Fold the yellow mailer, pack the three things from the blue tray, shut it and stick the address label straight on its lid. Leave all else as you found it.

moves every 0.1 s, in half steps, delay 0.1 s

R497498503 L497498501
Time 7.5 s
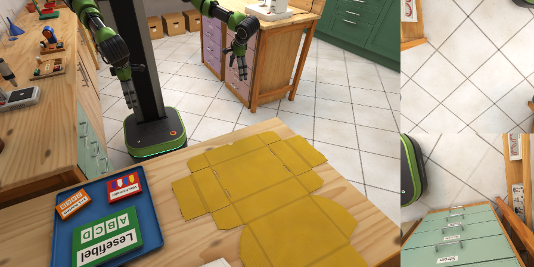C544 R419625443500600500529500404126t500425646i512574647m488574647e377541494 L538633501500600500470500595126t500575645i512426647m488426647e485549542

B500502500
B502506500
B504512501
B506519501
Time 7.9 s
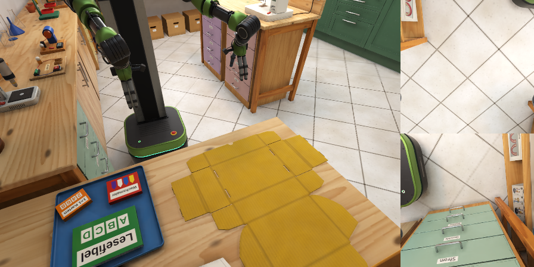C544 R420625443500600500530500404126t500425646i512574647m488574647e380541494 L540632501500600500470500595126t500575645i512426647m488426647e488549542

B507526501
B509532502
B510538503
B511543503
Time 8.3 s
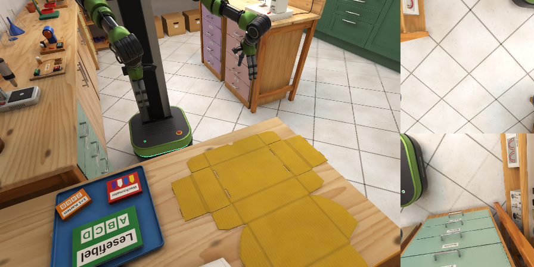C544 R435625444500600500530500405126t500425646i512574647m488574647e394541494 L555633502500600500470500595126t500575645i512426647m488426647e502548543

B513547502
B514551502
L499498502 B515556503
B516559504
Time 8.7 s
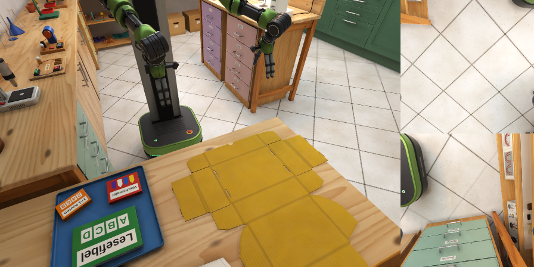C544 R458625445500600500531500405126t500425646i512574647m488574647e417541496 L577632504500600500469500595126t500575645i512426647m488426647e524549544

B517562504
B518564503
B518565503
B518566504
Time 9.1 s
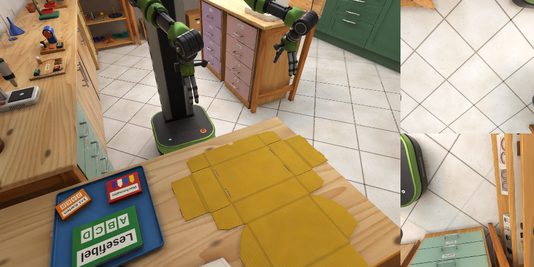C544 R488625447500600500532500405126t500425646i512574647m488574647e445541497 L606633507500600500468500595126t500575645i512426647m488426647e552549547

B518566504
B518565504
B518564504
B517563503
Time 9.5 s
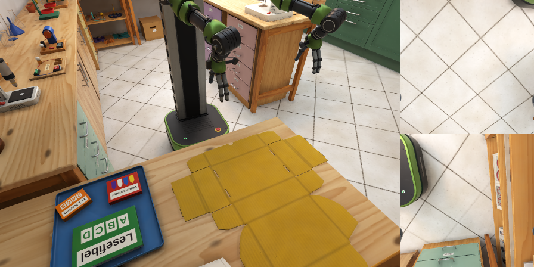C544 R518625449500600500533500406126t500425646i512574647m488574647e475541498 L636633511500600500467500594126t500575645i512426647m488426647e581549550

B516560503
B516557503
B515553503
B514549503
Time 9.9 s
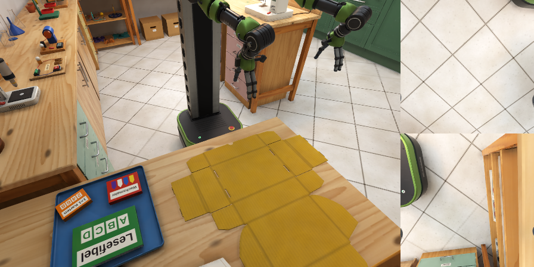C544 R545625451500600500534500406126t500425646i512574647m488574647e501541500 L662633514500600500466500594126t500575645i512426647m488426647e606549552

B512544503
B511539502
B509534502
B507528502
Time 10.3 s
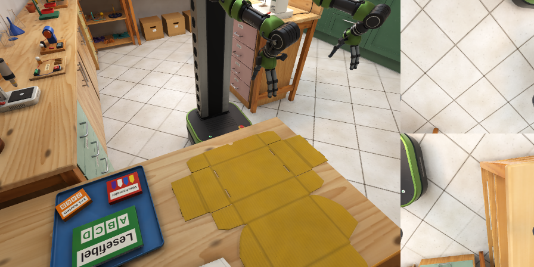C544 R563625453500600500534500406126t500425646i512574647m488574647e519541502 L680633516500600500465500594126t500575645i512426647m488426647e624549555

B506522501
B504515500
B502509500
B501502501
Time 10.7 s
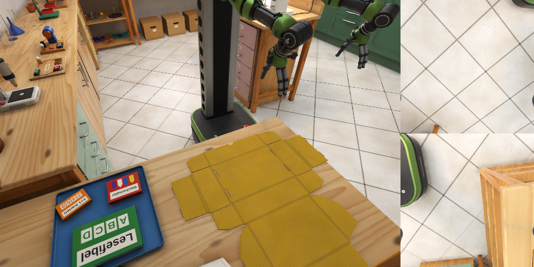C544 R571625453500600500535500406126t500425646i512574647m488574647e526541502 L687633517499600500465500594126t500575645i512426647m488426647e631549556

B504494501
B509484501
B515476502
B520468503
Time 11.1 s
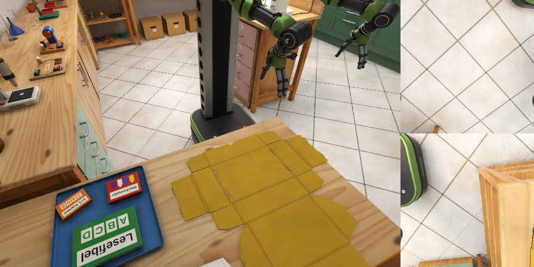C544 R567625449500600500535500406126t500425646i512574647m488574647e523541497 L684633514500600500465500594126t500575645i512426647m488426647e628549551

B524460503
B528453504
B531448505
B533444505
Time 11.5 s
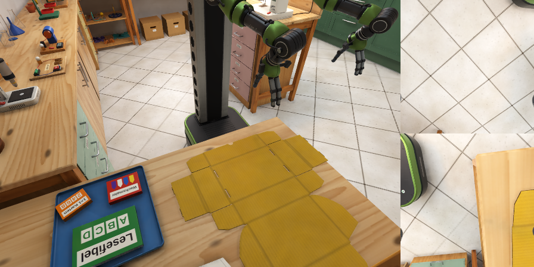C544 R555625431500600500536500407126t500425646i512574647m488574647e510541479 L671633497500600500464500593126t500575645i512426647m488426647e615549534

B534441505
B536440505
B536440505
B535441505
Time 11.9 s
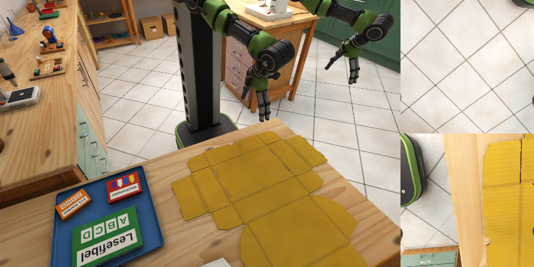C544 R539625409500600500537500407126t500425646i512574647m488574647e494541456 L653633477500600500462500593126t500575645i512426647m488426647e597549513

B534444505
B531448504
B528453504
B524460503
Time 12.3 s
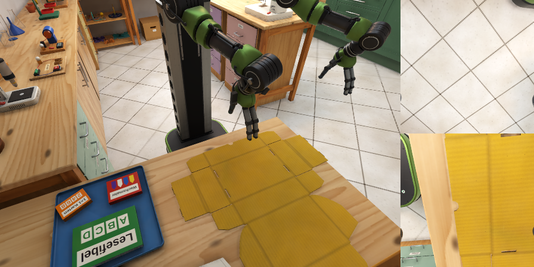C544 R525625388500600500539500408126t500425646i512574647m488574647e479541436 L639633458500600500461500592126t500575645i512426647m488426647e582549494

B520467503
B514475502
B509484502
B504493500
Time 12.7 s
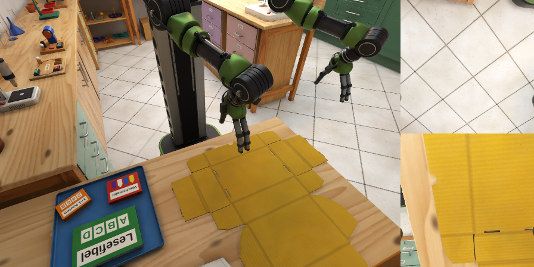C544 R518625378500600500539500408126t500425646i512574647m488574647e472541426 L631632448500600500460500592126t500575645i512426647m488426647e574549484

hold
R502496505
hold
hold
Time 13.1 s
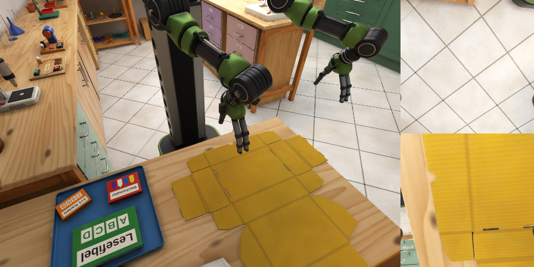C544 R518625379500600500539500408126t500425646i512574647m488574647e472541425 L632633449500600500460500592126t500575645i512426647m488426647e574549484

hold
hold
hold
hold
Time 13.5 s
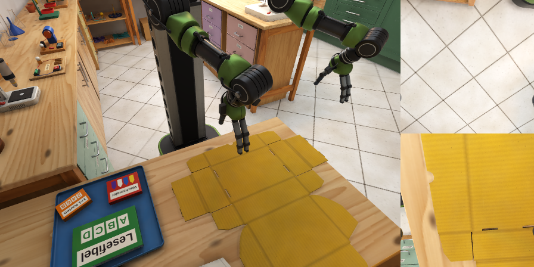C544 R518625378500600500539500408126t500425646i512574647m488574647e472541425 L631633448500600500461500592126t500575645i512426647m488426647e574549483

hold
R502498464487484486500t500507500i500493500m500493500 L496492459489520495500t500492500i500508500m500508500
R504500424473468471500t500512500i500488500m500488500 L492488412481540490500t500488500i500512500m500512500
R504496393462452462500t500511500i500489500m500489500 L485482376474556485500t500489500i500511500m500511500
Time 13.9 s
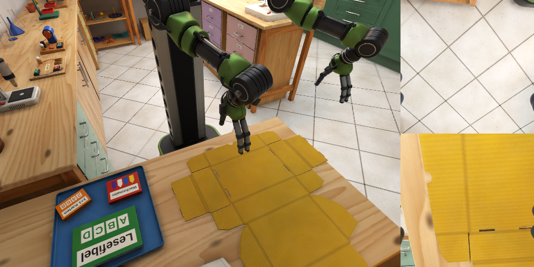C544 R519625374506600495545493411118t500432646i512567647m488567647e471541425 L631632443501600496468504595117t500568646i512434647m488434647e573549482

R499490384458444460500t500511499i500490499m500490499 L478478362472562484500t500489500i500511500m500511500
R493482388454438465500t500511500i500489500m500489500 L472474362472564484500t500489500i500511500m500511500
R489474393453436471500t500511500i500489500m500489500 L467470364472564484500t500489500i500511500m500511500
R481468401452432480500t500512500i500488500m500488500 L461466368472564484500t500489500i500511500m500511500
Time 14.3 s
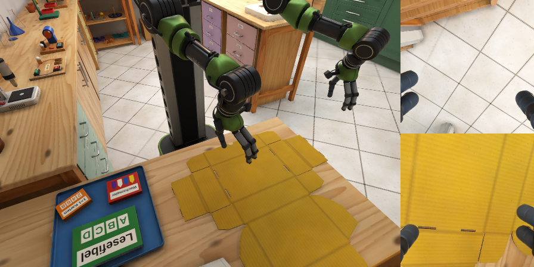C544 R519623355530593478566463434090t500446646i512553647m488553647e465544425 L628629421506598480503520598090t500554646i512447647m488447647e568549477

R477462405452432486500t500502500i500501500m500501500 L455464372475564483500t500494500i500503500m500503500
R468460412452430495500t500509500i500494500m500494500 L448462373475566483500t500492500i500506500m500506500
R461458418452430501500t500503500i500497500m500497500 L440458375477566482500t500498500i500503500m500503500
R452456423453430508500t500504500 L434456379477564482500t500497500i500504500m500504500
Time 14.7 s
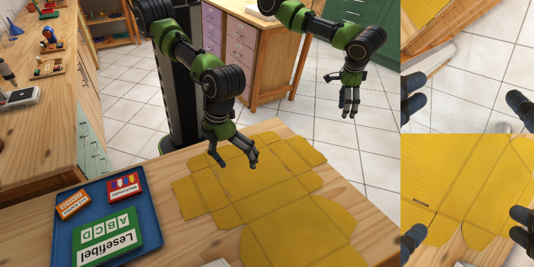C544 R516617340546584470581447474075t500454646i512547647m488547647e460547425 L621623400504594465539531587075t500546646i512454647m488454647e562549474

R445456431454432515500t500502500 L428454382478564480500t500493500i500505500m500505500
R440454437456434522500t500515498i500489499m500489499 L423452389481562479500t500480497i500514499m500514499
R434454441457434529500t500501500i500497500m500497500 L417450393481562479500t500495499i500504499m500504499
R428454445457436534500 L413448398481562479500t500506500i500497500m500497500
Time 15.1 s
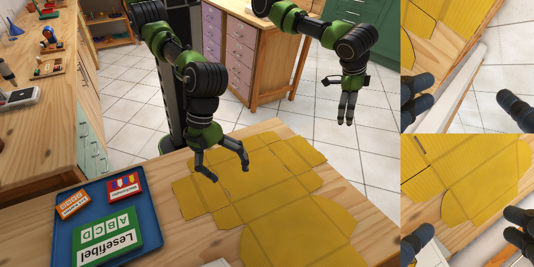C544 R507610329549581468587455519060t500463645i512540646m488540646e455550427 L609616380500589455569533564052t500533644i512463646m488463646e557550471

R426456449460442537500 L410448401482562477500
R443468465472458529500t500497500 L406446405482562475500
R467480481 L406448414484558476500
L430460440487542484500
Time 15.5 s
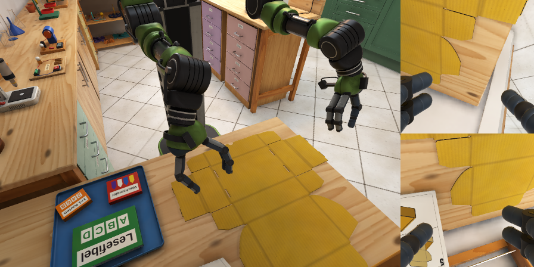C544 R498605322544583467584475548069t500456646i512542647m488542647e452551428 L595608365495585447590527534069t500543645i512457647m488457647e551550469

hold
hold
hold
R501498503498500499500 L499496502498500499500
